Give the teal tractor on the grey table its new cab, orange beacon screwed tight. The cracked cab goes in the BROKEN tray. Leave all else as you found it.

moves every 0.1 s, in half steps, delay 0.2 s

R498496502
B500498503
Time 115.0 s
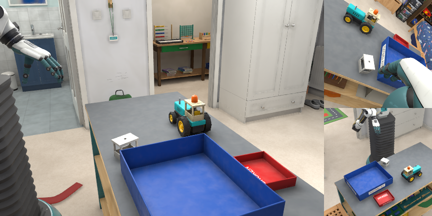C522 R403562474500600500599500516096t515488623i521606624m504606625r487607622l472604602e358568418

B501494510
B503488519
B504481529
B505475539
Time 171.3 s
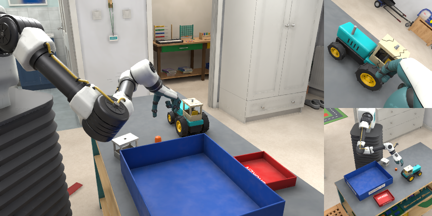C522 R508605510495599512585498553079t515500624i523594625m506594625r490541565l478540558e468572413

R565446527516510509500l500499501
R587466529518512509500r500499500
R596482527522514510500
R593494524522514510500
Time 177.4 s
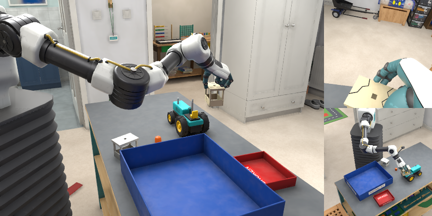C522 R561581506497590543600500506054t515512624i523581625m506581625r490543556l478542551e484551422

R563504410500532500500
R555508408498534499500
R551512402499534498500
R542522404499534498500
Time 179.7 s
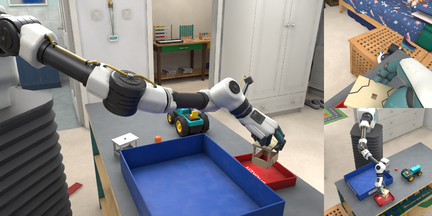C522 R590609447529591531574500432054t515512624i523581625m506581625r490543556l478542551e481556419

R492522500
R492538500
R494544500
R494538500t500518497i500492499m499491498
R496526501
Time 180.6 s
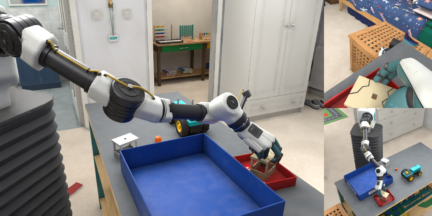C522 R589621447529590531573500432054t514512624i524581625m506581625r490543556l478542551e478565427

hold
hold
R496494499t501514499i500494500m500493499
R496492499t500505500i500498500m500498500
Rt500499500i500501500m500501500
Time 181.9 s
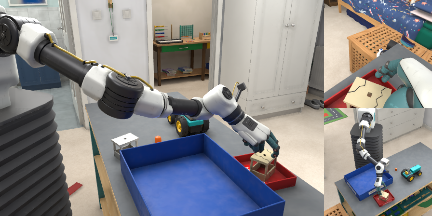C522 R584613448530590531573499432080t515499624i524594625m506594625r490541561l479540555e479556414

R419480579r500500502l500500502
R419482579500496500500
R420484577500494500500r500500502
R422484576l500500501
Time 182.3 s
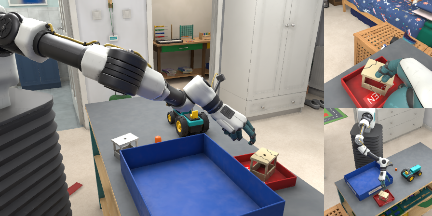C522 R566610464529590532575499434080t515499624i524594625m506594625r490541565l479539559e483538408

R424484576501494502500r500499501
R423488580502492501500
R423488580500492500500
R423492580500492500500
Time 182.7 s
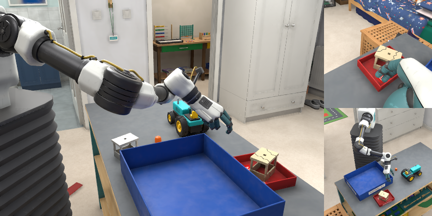C522 R553608478527590533577500436080t515499624i524594625m506594625r490540566l478539560e479551408

R426492579500490500500
R424492578500490500500
R423492580500488500500
R424492578502488499500
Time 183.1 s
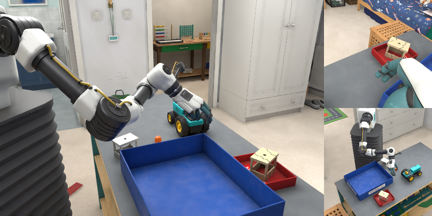C522 R537606494525590535581500441080t515499624i524594625m506594625r490540566l478539560e468575419

R424492576502488499500
R424492576500486500500
R424492578500486500500
R426492577500486500500
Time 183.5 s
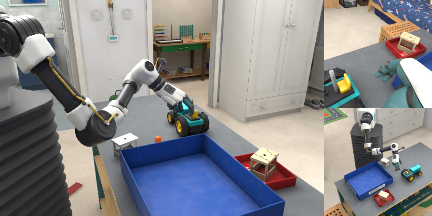C522 R521605510522590537586500448080t515499624i524594625m506594625r490540566l478539560e454591437

R424492578502484501500
R429492574502484501500
R436492563502486501500
R451494548500490500500
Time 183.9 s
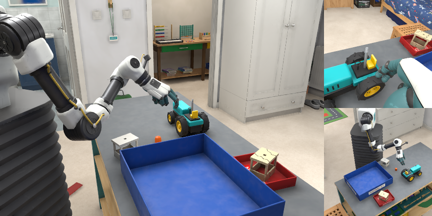C522 R504604528517590540591500459080t515499624i524594625m506594625r490540566l478539560e434598459

R466496532500492500500
R481496517
hold
hold
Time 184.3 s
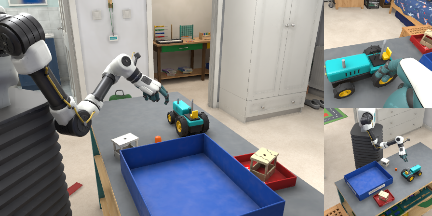C522 R496603536515590540593500464080t515499624i524594625m506594625r490540566l478539560e426599466

hold
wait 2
R499498498
R501498498
hold
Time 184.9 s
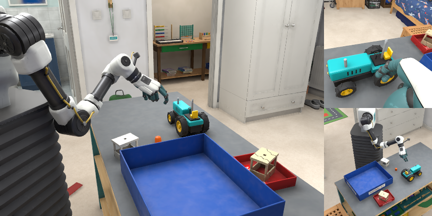C522 R496603536515590541593501464080t515499624i524594625m506594625r490540566l478539560e426599467

hold
hold
B500501499
B497505493
B492514482
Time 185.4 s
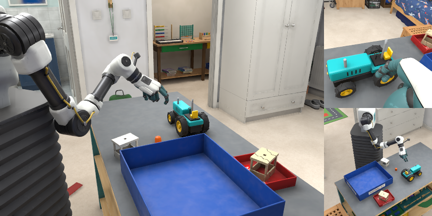C522 R496603536515590541593501464080t515499624i524594625m506594625r490540566l478539560e426599466

B486524469
B482534457
B478541448
B476547441
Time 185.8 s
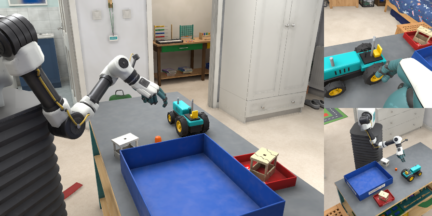C522 R494604527517590540591501459080t515499624i524594625m506594625r490540566l478539560e420599463

B475550437
B475551436
B475551435
B476547440
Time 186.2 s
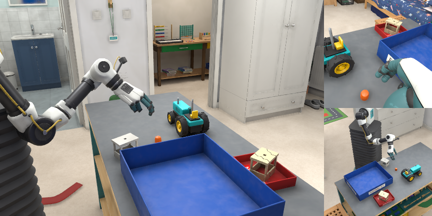C522 R480603499525590536581501442080t515499624i524594625m506594625r490540566l478539560e394599451

B478541446
B481536454
B486527465
B490518477
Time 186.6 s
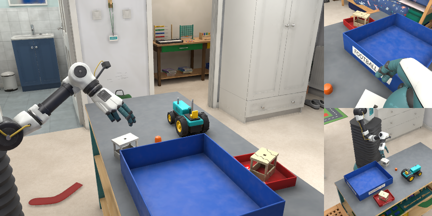C522 R466603481530590532572500430080t515499624i524594625m506594625r490540566l478539560e377599446

B496508489
hold
hold
hold
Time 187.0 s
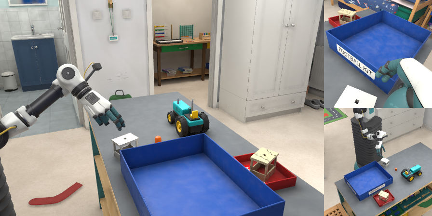C522 R460603475532590530568500426080t515499624i524594625m506594625r490540566l478539560e367599444

hold
hold
hold
hold
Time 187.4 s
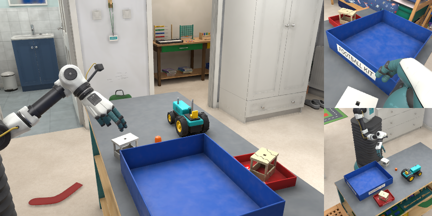C522 R461603475532590530568501426080t515499624i524594625m506594625r490540566l478539560e367599444

hold
hold
hold
R500508502
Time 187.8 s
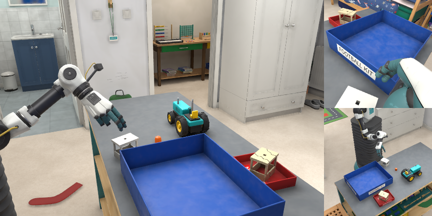C522 R461603475532590530568501426080t515499624i524594625m506594625r490540566l478539560e367599444

R505520505
R512538508500502500500
R516548511500502498500
R516550511500502498500
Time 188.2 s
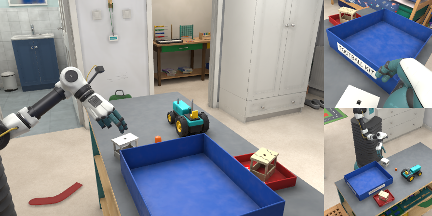C522 R462607475532590530568501426080t515499624i524594625m506594625r490540566l478539560e367599444

R514544512
R512538512
R510532512
R508526511
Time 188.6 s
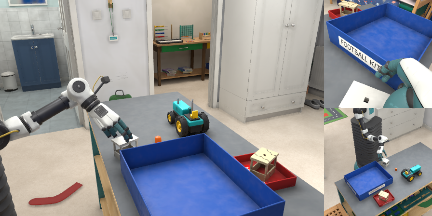C522 R466617478533590529567500425080t515499624i524594625m506594625r490540566l478539560e367599444

R505518507
R501508504
hold
hold
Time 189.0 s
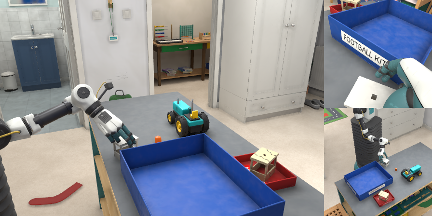C522 R468623480533590529567500426080t515499624i524594625m506594625r490540566l478539560e367598445

R498496500
Rt500506500i500493500m500494500
Rt500512500i500487500m500488500
Rt500512500i500487500m500488500
Rt500511500i500495500m500489500
Rt500503500i500495500m500495500
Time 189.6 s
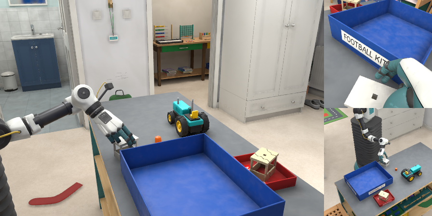C522 R468623480533590529567500426069t515504624i524588625m506589625r490540566l478539560e367598445

Ri499498500m500499500
Rt500509500i499494500m500497499r500501498l501500498
Rt500517498i499493499m500494498r500500497
Rt501518498i499492499m500493498l501500497
Rt501518497i499490499m500491498r500500497
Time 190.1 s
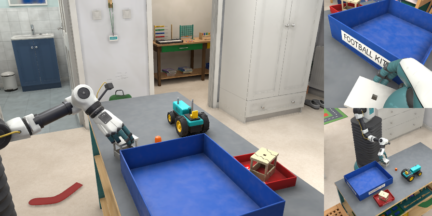C522 R468623480533590529567500426055t515511625i524581625m506581625r490540565l479539559e367598445

R498494500i499489499r500500497l501500498
R496484501t501517498r500500497l500500498
R496470501r500500497l500500498
R498456500
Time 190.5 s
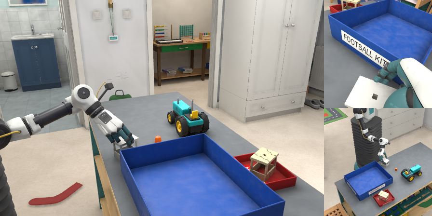C522 R468623480533590529567500426054t515512624i523581625m506581625r490540562l479539556e367598446

R498442500t501518498i500490499r500501497l500501498
R498424500
R498406500
R498396500r499501498l500501498
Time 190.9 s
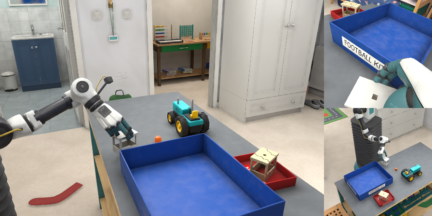C522 R468615480533590529567500425054t515511624i524580625m506580625r491540559l479540554e369598447

R496396501
R496394501
R498396500t502518498r500502499l500501499
R498410498
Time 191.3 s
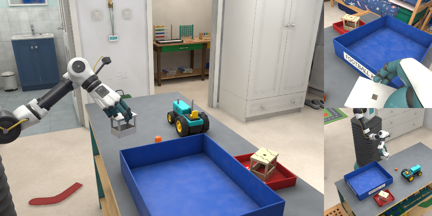C522 R468596480533590529567500425054t515511624i524580625m506580625r490541557l478541552e375594451

R498422498
R496444501
R496462501
R496480501
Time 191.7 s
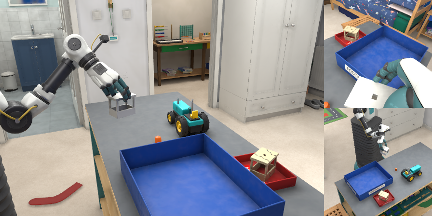C522 R468577479533590529567500425054t515511624i524580625m506580625r490543556l478542551e382588457

hold
hold
hold
B501497504
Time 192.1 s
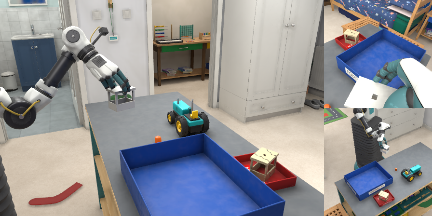C522 R468573480533590529567500426054t515511624i524580625m506580625r490543556l478542551e384586458

B506489514
B513478530
B520467545
B526458557
B531451566
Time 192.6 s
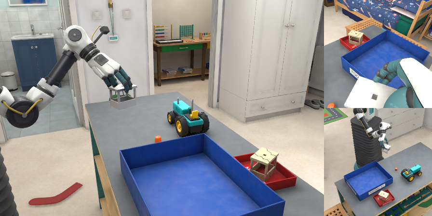C522 R472572487532590531571499430054t515511624i524580625m506580625r490543556l478542551e393586461

B534447573
B534447574
B532449570
B529453564
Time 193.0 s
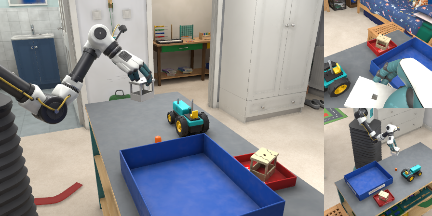C522 R489573512524590537583500445054t515511624i524580625m506580625r490543556l478542551e416586472

B525460555
B519469544
B512481527
B505492512
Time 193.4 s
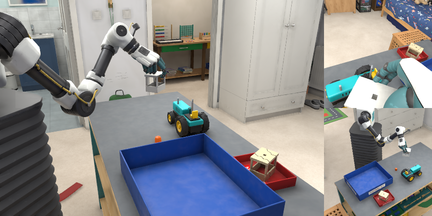C522 R497573535518590540591500459054t515511624i524580625m506580625r490543556l478542551e429586482

hold
Rt503519498
hold
hold
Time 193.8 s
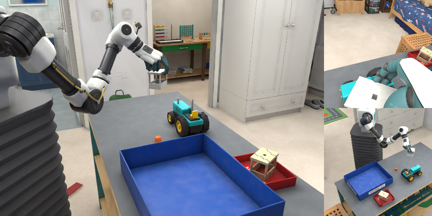C522 R498572543516590541593500464054t515511624i524580625m506580625r490543556l478542551e433586486

hold
hold
hold
hold
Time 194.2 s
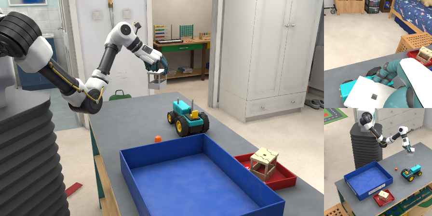C522 R499573542516590541593500463054t517511624i524580625m506580625r490543556l478542551e433586486

hold
Rt500518498m500492499
R505498497500496500500
R517498492500490500500
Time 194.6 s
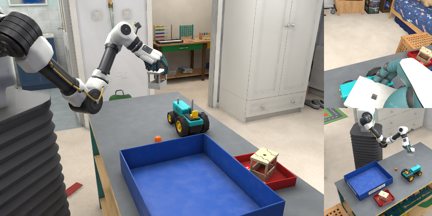C522 R498573542516590541593500463054t517511624i524580625m506580625r490543556l478542551e433586486

R534502483502480501500
R553504474502470501500
R572506466502462499500
R581508463502456499500
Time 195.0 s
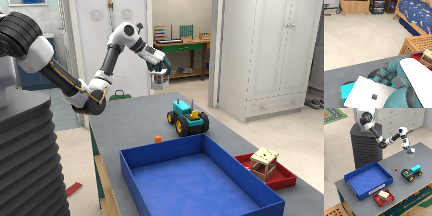C522 R504574541512590543596500473054t516511624i524580625m506580625r490543556l478542551e443586477

R584510462502452501500
R586508462502450501500
R581506465504454501500
R574506467504458501500
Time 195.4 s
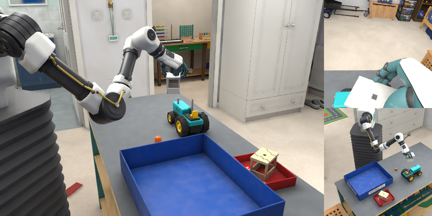C522 R521576533497589545600501505054t516511624i524580625m506580625r490543556l478542551e467578449

R560502473504466501500
R543500481502476501500
R526498491502486499500
hold
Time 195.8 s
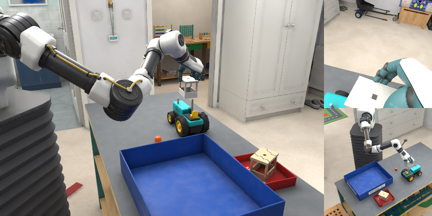C522 R535578527484588544595501532054t516511624i524580625m506580625r490543556l478542551e478564433

R501498498
hold
hold
R498510499498500499500
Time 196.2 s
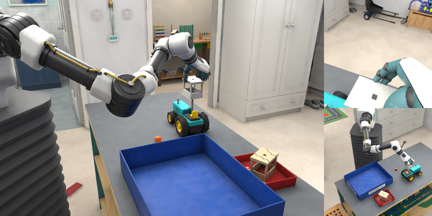C522 R537579527482588544593501536054t516511624i524580625m506580625r490543556l478542551e479563432

R496526499496500499500
R496542499496500499500
R496550499
R496554499
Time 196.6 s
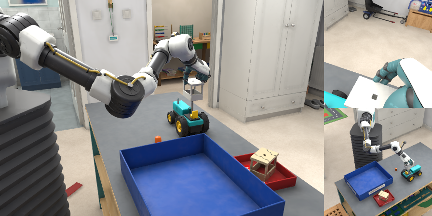C522 R537583526483589542593501536054t516511624i524580625m506580625r490543556l478542551e477566433

R496552499
R499542498
R498528499
R498514499
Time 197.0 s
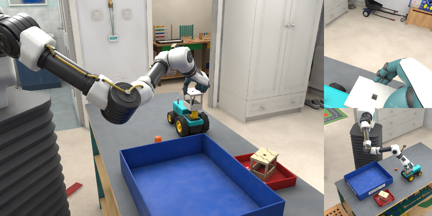C522 R537594526483589542593501536054t516511624i524580625m506580625r490543556l478542551e474570433

hold
hold
hold
hold
